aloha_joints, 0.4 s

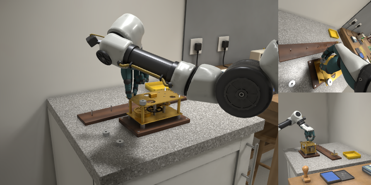R joints 37 0 68 -35 -92 69, 572 -327 973, 1 1 -100, 28 -96 -1, 21, tips 15 29 124, 23 65 125, 6 65 125, -10 41 64, -21 38 57. Torso joints 440. Base. Camera 198 306 1227, 45 -83 -32, -88 -48 0
[0.650, -0.001, 1.186, -0.608, -1.609, 1.196, 0.22, 0.015, 0.029, 0.124, 0.023, 0.065, 0.125, 0.006, 0.065, 0.125, -0.010, 0.041, 0.064, -0.021, 0.038, 0.057, 0.440, 0.000, 0.000, 0.000]

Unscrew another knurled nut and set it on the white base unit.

[0.890, -0.018, 0.744, -0.639, -1.810, 1.796, 0.14, 0.015, 0.031, 0.124, 0.024, 0.060, 0.125, 0.006, 0.059, 0.125, -0.010, 0.040, 0.066, -0.021, 0.039, 0.060, 0.440, 0.000, 0.000, 0.000]
